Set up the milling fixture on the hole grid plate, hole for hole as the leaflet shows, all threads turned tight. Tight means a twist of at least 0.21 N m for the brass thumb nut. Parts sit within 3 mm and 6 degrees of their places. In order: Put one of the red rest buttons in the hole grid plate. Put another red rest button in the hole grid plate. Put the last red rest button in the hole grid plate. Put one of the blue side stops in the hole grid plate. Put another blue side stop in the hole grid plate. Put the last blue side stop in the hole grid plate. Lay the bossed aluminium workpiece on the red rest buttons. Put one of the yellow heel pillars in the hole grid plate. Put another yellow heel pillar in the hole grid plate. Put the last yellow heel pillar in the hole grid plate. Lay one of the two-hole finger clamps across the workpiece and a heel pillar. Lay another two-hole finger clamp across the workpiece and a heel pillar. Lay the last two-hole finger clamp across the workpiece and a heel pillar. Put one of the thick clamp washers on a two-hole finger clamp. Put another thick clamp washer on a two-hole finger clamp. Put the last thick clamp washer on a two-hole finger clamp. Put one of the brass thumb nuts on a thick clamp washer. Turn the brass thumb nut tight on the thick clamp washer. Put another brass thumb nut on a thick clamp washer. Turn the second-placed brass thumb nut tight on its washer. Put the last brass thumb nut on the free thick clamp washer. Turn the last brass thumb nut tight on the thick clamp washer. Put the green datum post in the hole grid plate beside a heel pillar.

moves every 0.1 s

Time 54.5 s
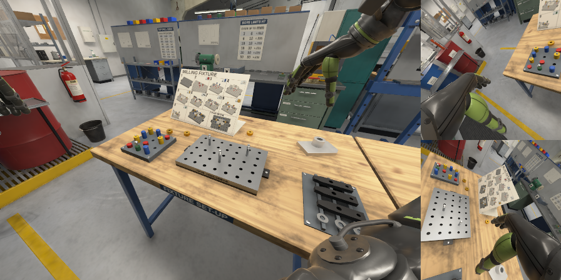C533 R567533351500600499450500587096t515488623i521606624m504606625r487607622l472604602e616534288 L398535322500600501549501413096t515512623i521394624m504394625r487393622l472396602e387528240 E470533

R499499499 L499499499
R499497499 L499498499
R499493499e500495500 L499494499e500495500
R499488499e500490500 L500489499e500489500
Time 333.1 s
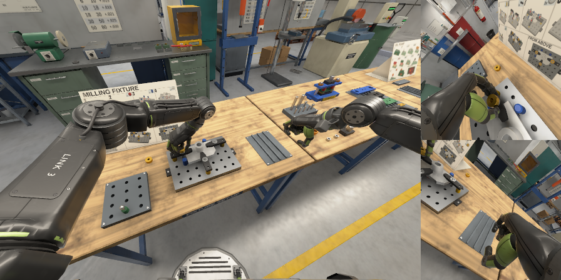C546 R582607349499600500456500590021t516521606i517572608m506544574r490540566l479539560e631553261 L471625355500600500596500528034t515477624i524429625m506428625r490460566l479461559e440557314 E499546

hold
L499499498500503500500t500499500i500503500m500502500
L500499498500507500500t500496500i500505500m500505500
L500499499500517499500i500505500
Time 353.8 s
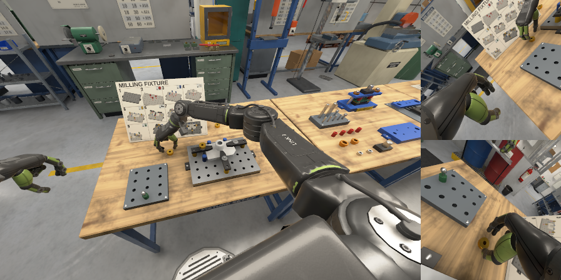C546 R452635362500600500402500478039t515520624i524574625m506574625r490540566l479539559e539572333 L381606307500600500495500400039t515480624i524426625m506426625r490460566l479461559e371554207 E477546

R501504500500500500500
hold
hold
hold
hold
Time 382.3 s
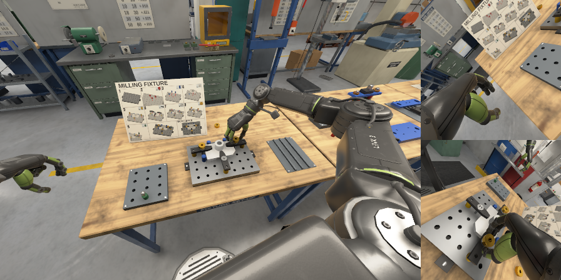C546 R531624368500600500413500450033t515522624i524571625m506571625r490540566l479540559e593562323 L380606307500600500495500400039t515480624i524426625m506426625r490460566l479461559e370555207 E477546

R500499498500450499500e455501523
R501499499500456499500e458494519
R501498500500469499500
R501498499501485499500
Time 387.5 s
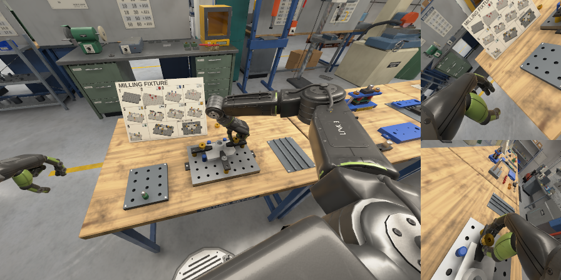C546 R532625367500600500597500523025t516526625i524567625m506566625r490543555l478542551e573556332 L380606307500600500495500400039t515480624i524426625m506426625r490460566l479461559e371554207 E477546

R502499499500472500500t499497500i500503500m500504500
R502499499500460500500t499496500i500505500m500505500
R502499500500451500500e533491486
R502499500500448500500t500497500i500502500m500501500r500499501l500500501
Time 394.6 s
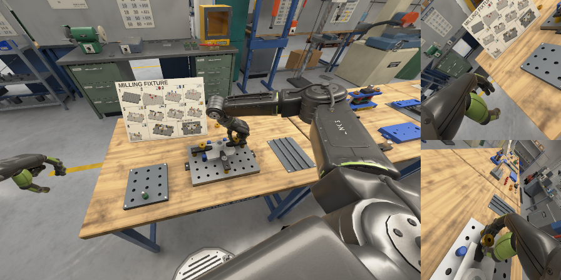C546 R532624367500600500596500526027t516525625i524567626m507567625r490543556l478542551e574555332 L380606307500600500495500400039t515480624i524426625m506426625r490460566l479461559e371555207 E477546

R502499500500459500500i500504500m500505500e524491491
R502499500500451500500i500503500m500503500
R501499499500448500500
R500499499500448500500r500499502l500500502
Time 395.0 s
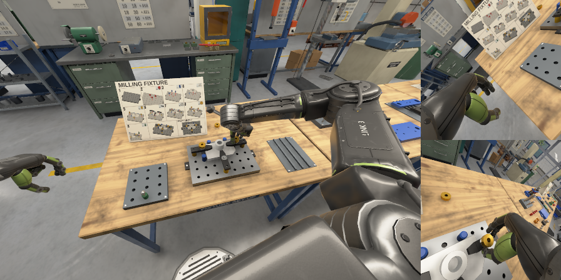C546 R532624368500600500557500582034t515522625i524571625m507571625r490543556l478542551e588552326 L380605307500600500495500400039t515480624i524426625m506426625r490460566l479461559e370555207 E477546

R500499500500447499500r500498506l501498505
R500499500500448500500r500498504l501497505
R501499499500452500500r500497504l501498505
R501499499500455500500r500498504l500500503e524499478
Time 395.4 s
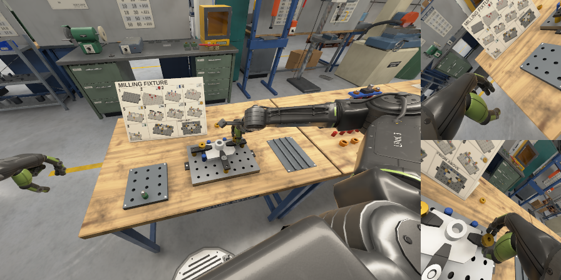C546 R532624368501600500483500599034t515522625i524571625m507571625r490541561l479539556e604553315 L380605307500600500495500400039t515480624i524426625m506426625r490460566l479461559e370555207 E477546

R500499499499460501500l500500503
R500498500500466501500
R500499500500469501500r500501502
R500499500500470500500
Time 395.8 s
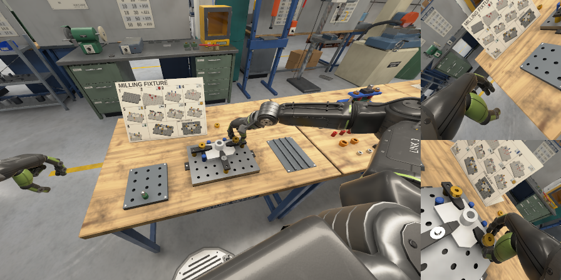C546 R531625368501600500434501575034t515522625i524571625m507571625r490539565l478539559e609553310 L380606307500600500495500400039t515480624i524426625m506426625r490460566l479461559e370555207 E477546

R501498500500470500500
R500498500500470500500
R500499499500469500500e495510507
R500499499500466500500e492517509 Le499500501
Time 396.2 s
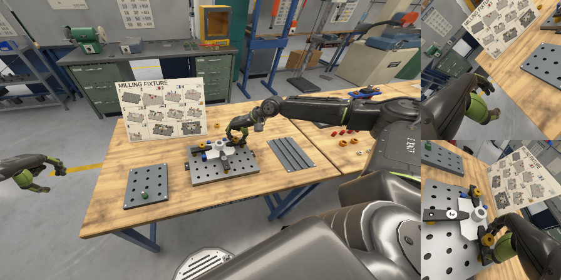C546 R531624368501600500408501538034t515522625i524571625m507571625r490540566l478539559e607555312 L380606307500600500495500400039t515480624i524426625m506426625r490460566l479461559e370555207 E477546

R500499499499461500500
R500499499499456500500
R500499499500452501500
R500499498500449500500
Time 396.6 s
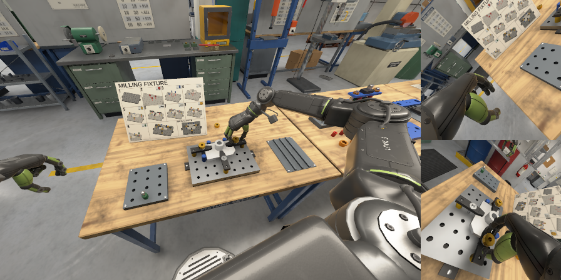C546 R531625368500600500403500475034t515522625i524571625m507571625r490540566l478539559e598560320 L380606307500600500495500400039t515480624i524426625m506426625r490460566l479461559e370555207 E477546

R499499498500447499500
R499499499500448499500
R500499499500454499500e457498520
R501498499500464499500
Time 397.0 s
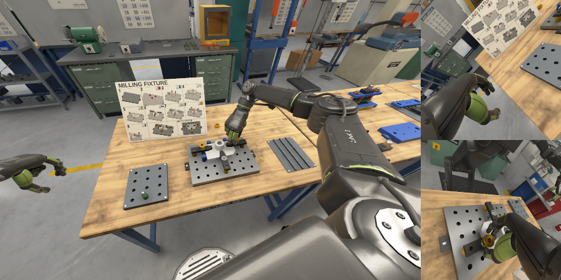C546 R531624368499600500447500415034t515522625i524571625m507571625r490540566l478539559e580562330 L380606307500600500495500400039t515480624i524426625m506426625r490460566l479461559e370555207 E477546

R502498499500480499500
hold
hold
hold
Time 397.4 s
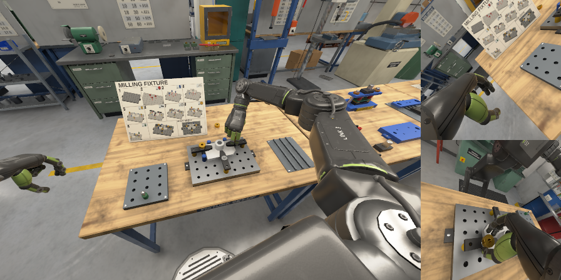C546 R531624368500600500463500407034t515522625i524571625m507571625r490540566l478539559e576561331 L380606307500600500495500400039t515480624i524426625m506426625r490460566l479461559e370555207 E477546

hold
Rt500502500i499499500m500499500
R500499499500503500500t500506500i499495500m500495500
R500499499500507500500
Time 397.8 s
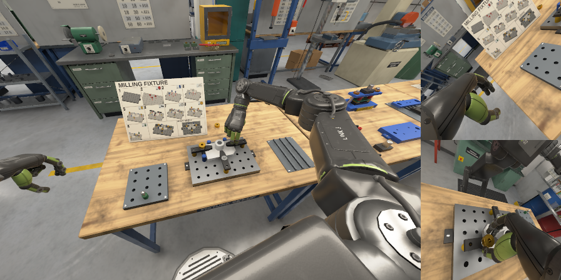C546 R531624368500600500460500408029t515524625i523568625m507568625r490540566l478539559e576561331 L380606307500600500495500400039t515480624i524426625m506426625r490460566l479461559e370555207 E477546

R501499499501517500500t500503500i500495500m500495500
R501499499501529500500t500504499i500499500m500499500e523498492
R502500499500540501500t501510498i500497499m499497499r500500499l500500499
R502500499501548501500t503515496i499495498m499495497r500500497l501500497
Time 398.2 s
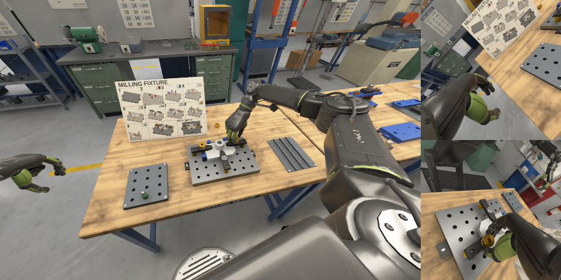C546 R531624368501600500421501438026t513526625i524567625m506567625r490540565l478539559e587561327 L380605307500600500495500400039t515480624i524426625m506426625r490460566l479461559e370555207 E477546

R502499499501552501500t504516496i499494498m499494497e544495473
R501499499500552501500t504516496i499493498m500493497r500500497
R501499498500548501500i499492498r500500497l501500498
R501499498501544501500t503514497l500500498e525491480
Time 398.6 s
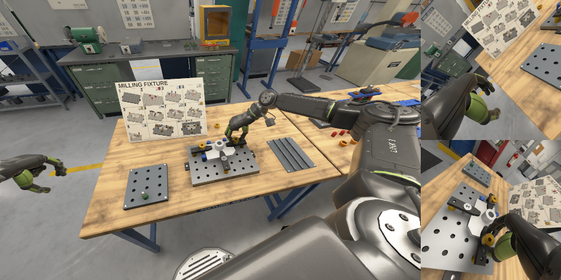C546 R531625368501600500400501508025t514527624i524567625m506567625r490540561l479539555e603559316 L380606307500600500495500400039t515480624i524426625m506426625r490460566l479461559e370555207 E477546

R501499498501540500500r500500497l500500498
R501499498501535500500r500500497l500500498
R501499499500532501500
R501499499500531501500r500501498l500501498
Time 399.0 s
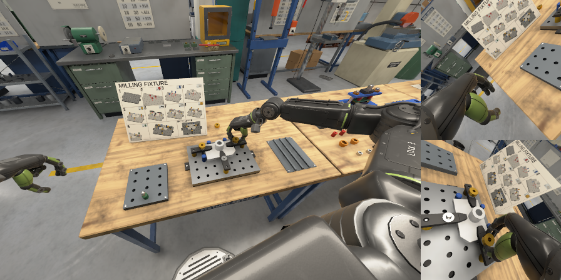C546 R531625368500600499418501557025t514527624i524567625m506567625r491540558l479539553e609556310 L380606307500600500495500400039t515480624i524426625m506426625r490460566l479461559e370555207 E477546

R501499498501531500500e501496498
R501499499501531500500
R501499499501532500500i499491498m500492498r499501499l500501499
R501499499501536500500
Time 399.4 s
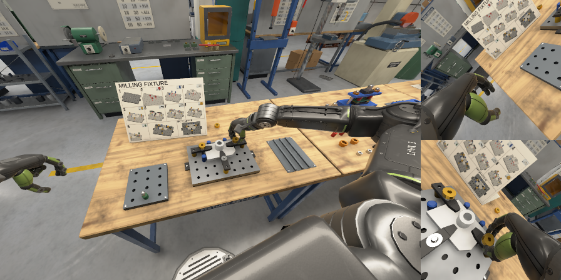C546 R532625368500600500454500589025t515528624i524568625m507567625r490541557l478541552e609556310 L380606307500600500495500400039t515480624i524426625m506426625r490460566l479461559e370555207 E477546

R501499499501541500500e483498516
R501499500501546500500r500502499l500501499
R501499500500550500500
R501499500500552500500e462500529
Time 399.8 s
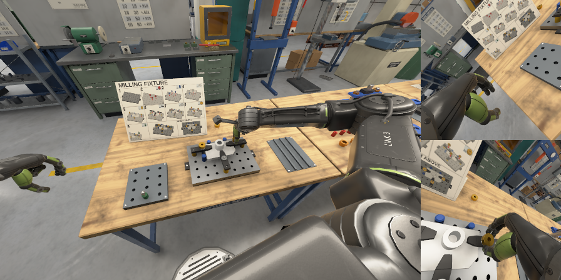C546 R532625368500600500523500597024t515527625i524567625m507566625r490543556l478542551e599555319 L380606307500600500495500400039t515480624i524426625m506426625r490460566l479461559e370555207 E477546

R501499500501553500500
R501499500501553500500e455503525
R501499499500553500500
R501499499500550500500t503516496m499494498
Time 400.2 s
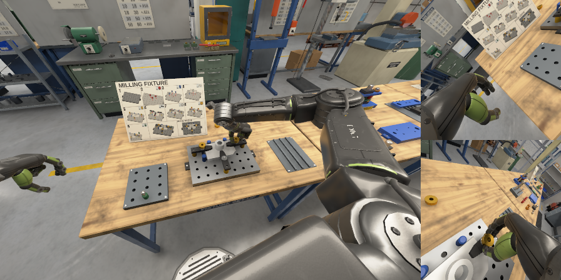C546 R532625368500600501586500551025t515526625i524566625m507566625r490543556l478542551e582557329 L380606307500600500495500400039t515480624i524426625m506426625r490460566l479461559e371555207 E477546

R501499499500544500500e468500512
R501499499500533500500e475490508 Le500500501
R502499499500517500500
hold
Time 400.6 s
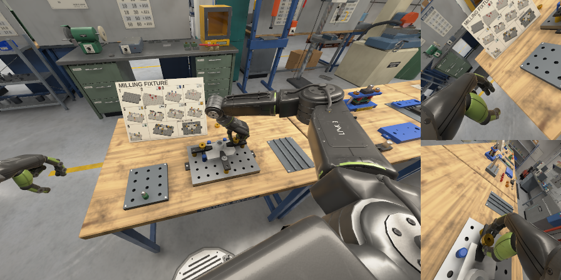C546 R532625367500600500599500514025t516526625i524566625m506565625r490543556l478542551e573556333 L380606307500600500495500400039t515480624i524426625m506426625r490460566l479461559e371555207 E477546

R502499500
hold
hold
R502499500500497500500t501510498i499495499m500497499
R502499500500493500500t500502500i500499500m500499500
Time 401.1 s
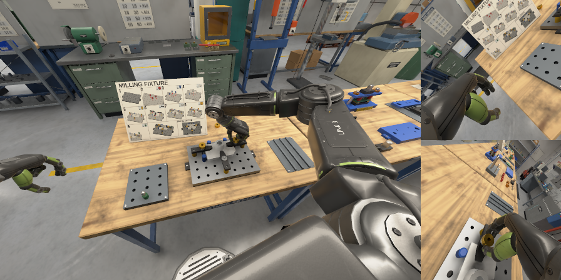C546 R532625368500600500599500516025t516526625i524566625m506565625r490543556l478542551e573556333 L380606307500600500495500400039t515480624i524426625m506426625r490460566l479461559e371555207 E477546

R502499500500483500500t500498500i500502500m500502500
R502499500500472500500t500496500i500504500m500504500
R501500500500461500500t500496500i500505500m500505500e521490492
R501499499500454500500i500503500
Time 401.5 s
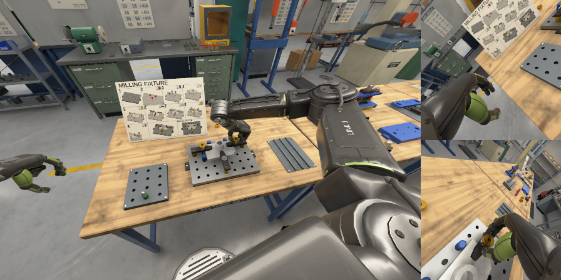C546 R532625368500600500585500553032t516522625i524570626m506569625r490543556l478542551e579553330 L380606307500600500495500400039t515480624i524426625m506426625r490460566l479461559e370555207 E477546

R501498498500451499500m500502500
R501498499500451500500t500500499m500501500r500498504l500498504
R501500500500451500500t499501499r500499504l500499503e540498476
R500500500500451500500r500498507l501498506
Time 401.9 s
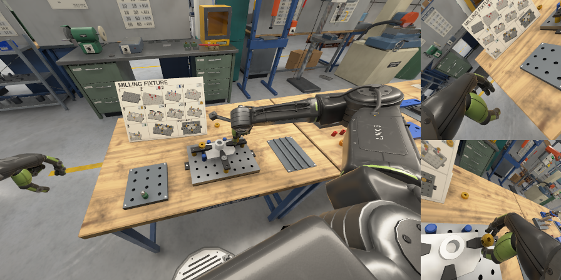C546 R532625368501600500525500597035t516521624i524571626m506571625r490541559l478541553e596552322 L380606307500600500495500400039t515480624i524426625m506426625r490460566l479461559e370555207 E477546

R500500499500450500500l501500503
R501499499500451500500r500500503l500500503
R501498500500458500500r500500502l500500502
R501499500499464501500r500500502e509497490
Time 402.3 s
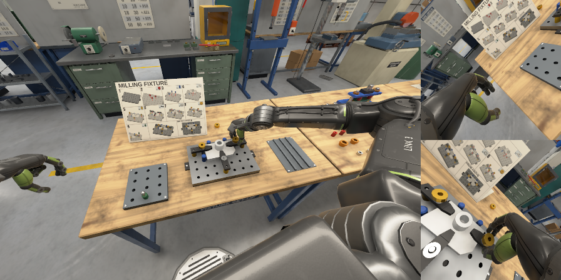C546 R531625368501600500455500590034t515522624i524571626m506571625r490541564l478540557e607553312 L380606307500600500495500400039t515480624i524426625m506426625r490460566l479461559e370555207 E477546

R500499500499467501500
R500498500500469500500r500500502l500500501
R501499500500471500500
R501499500500471500500e498508503
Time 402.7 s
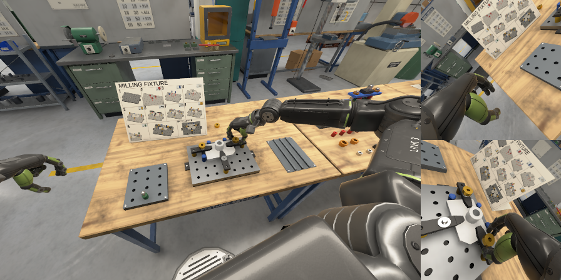C546 R531625368501600500419501559034t515522624i524571626m506571625r490541566l478540559e608552311 L380606307500600500495500400039t515480624i524426625m506426625r490460566l479461559e370555207 E477546

R500499499500469500500l501499501e496515506
R500499498500465500500
R500498499500462500500
R499498499500458500500
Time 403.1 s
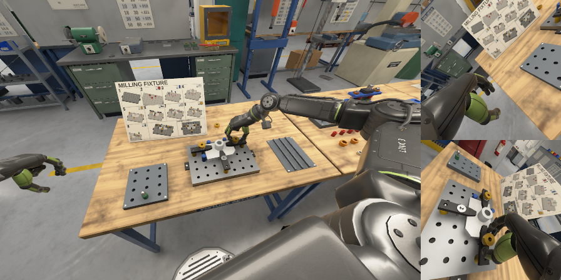C546 R531624368501600500401501512034t515522624i524571626m506571625r490541566l479539560e604557315 L380606307500600500495500400039t515480624i524426625m506426625r490460566l479461559e370555207 E477546

R499499499500453500500
R500499499499451500500
R500499499499450500500e457503528
R500499499500450500500 Le500499501
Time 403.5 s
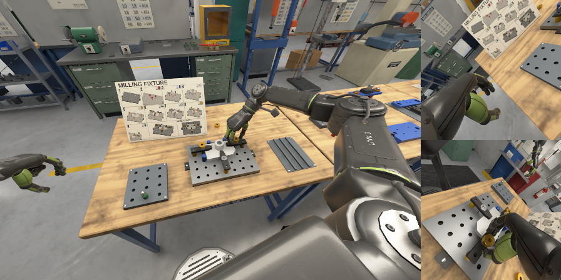C546 R531624368500600500418500442034t515522624i524571626m506571625r490541566l479539560e590559325 L380605307500600500495500400039t515480624i524426625m506426625r490460566l479461559e370555207 E477546

R500498499501451499500
R501499498500455498500
R501500498500462498500
R501499499500477499500
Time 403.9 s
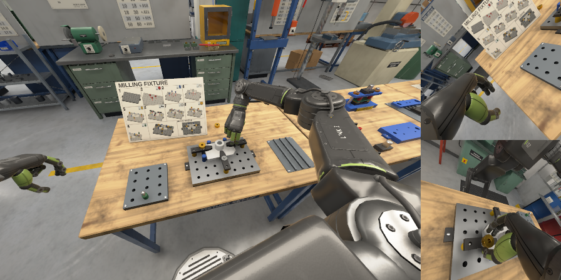C546 R531625367499600500472500404034t515522624i524571626m506571625r490541566l479539560e574560332 L380606307500600500495500400039t515480624i524426625m506426625r490460566l479461559e370555207 E477546

Rt500501500
hold
R502499500501500499500
hold
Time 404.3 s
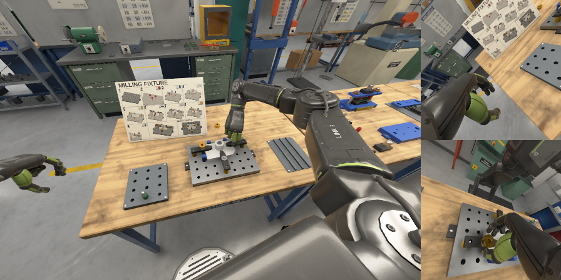C546 R531625368500600500479500402034t515522624i524571626m506571625r490541566l479539560e572560333 L380606307500600500495500400039t515480624i524426625m506426625r490460566l479461559e370555207 E477546

Rt500504500i500495500m500495500
R501500499500503500500i500494500
R501500499500507500500t500504500i500494500m500495500
R501499498500516500500t500501500i500499500m500499500
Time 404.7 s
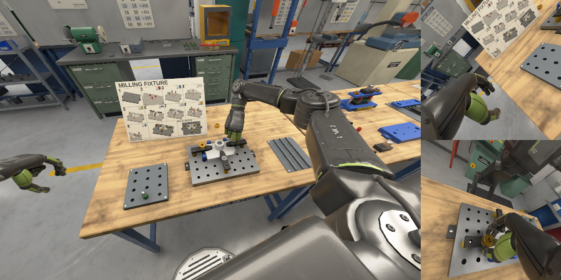C546 R531625368501600500474500403027t515524624i524567626m506567626r490541566l479539560e573560332 L380606307500600500495500400039t515480624i524426625m506426625r490460566l479461559e370555207 E477546

R501499498501527501500t501506499i499498499m500498499r500500498l500500499e521499494
R502500499501538501500t502512497i499495498m500496498r500500497l500500497
R502500499500545501500t503515496i499494498m500494497l501500497
R502499499500549501500r500500497e541498480
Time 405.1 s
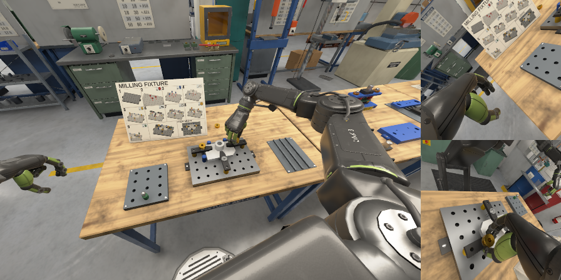C546 R531626368501600501428501430025t514526624i524566625m506566625r490541564l479539557e586561327 L380607307500600500495500400039t515480624i524426625m506426625r490460566l479461559e370555207 E477546

R502499499500550501500t504514497i499493499m500493498r500500497l501501497
R501499498500550501500
R501499498501549501500i499492498r500500497l500500498e534491475
R501499498501545501500r500500497l500500498
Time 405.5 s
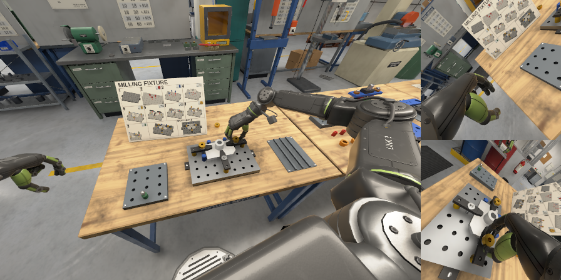C546 R531624368501600500400501498025t514526624i524566626m506566625r490540561l479540554e602557316 L380605307500600500495500400039t515480624i524426625m506426625r490460566l479461559e370555207 E477546

R501500498500539501500
R502500498500536500500r500501497l500501498
R502500498500534500500
R501500498501532500500
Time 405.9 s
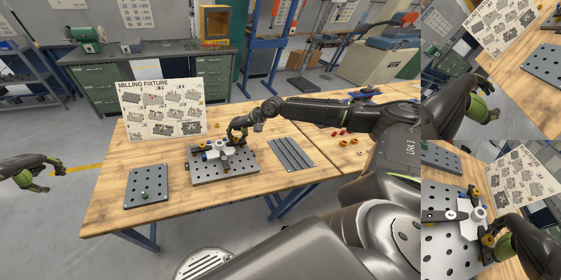C546 R531625368501600500414501551025t514527624i524566625m506566625r490541557l479540552e609555310 L380606307500600500495500400039t515480624i524426625m506426625r490460566l479461559e370555207 E477546

R501500498501531500500t504513497r499501499l500501499
R501500498500533500500
R501500499500534500500
R501499499501535500500m500492497r500501499
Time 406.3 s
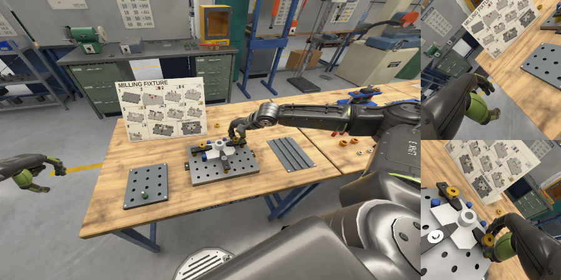C546 R531625368500600500448501586024t514527624i524566625m506566625r490542557l478541551e609556310 L380606307500600500495500400039t515480624i524426625m506426625r490460566l479461559e370555207 E477546

R501499499501541500500
R501499500501547500500
R501499500501550500500e469501527
R501499499501551501500
